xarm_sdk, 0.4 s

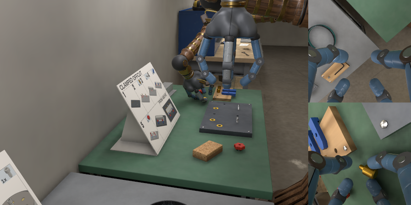R 610 -201 851, -40 -54 -74, 88 0 -47, 42, tips 0 -31 179, 31 0 178, 0 31 179, -30 0 179. L 439 679 1184, 0 0 -100, 0 -100 0, 60, tips 0 40 179, 40 0 179, 0 -40 179, -39 0 179. Base. Camera 395 1501 1397, 27 -91 -33, -96 -28 -1
right.set_servo_cartesian([609.6, -200.6, 851.2, -147.6, 28.3, 106.8])
right.set_gripper_position(183)
right.move_thumb(0.0, -31.1, 179.2)
right.move_index(30.9, 0.4, 178.4)
right.move_middle(-0.1, 30.5, 178.5)
right.move_ring(-30.4, -0.2, 178.7)
left.set_servo_cartesian([438.6, 679.0, 1183.7, -180.0, -0.1, 0.0])
left.set_gripper_position(261)
left.move_thumb(0.0, 40.0, 178.9)
left.move_index(39.7, 0.0, 178.6)
left.move_middle(-0.1, -39.5, 178.6)
left.move_ring(-39.3, 0.0, 178.7)
base.move(0.0, 0.0, 0.0)

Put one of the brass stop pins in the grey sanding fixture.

right.set_servo_cartesian([609.0, -199.0, 847.3, -147.5, 28.3, 103.2])
right.set_gripper_position(117)
right.move_thumb(0.0, -23.7, 178.6)
right.move_index(22.0, 0.1, 178.8)
right.move_middle(-0.1, 21.7, 178.8)
right.move_ring(-22.7, -0.2, 178.8)
left.set_servo_cartesian([438.7, 679.4, 1183.5, -180.0, -0.1, 0.0])
left.set_gripper_position(259)
left.move_thumb(0.0, 39.9, 178.9)
left.move_index(40.1, 0.0, 178.8)
left.move_middle(0.0, -39.9, 178.7)
left.move_ring(-40.2, 0.0, 178.7)
base.move(0.0, 0.2, 0.0)
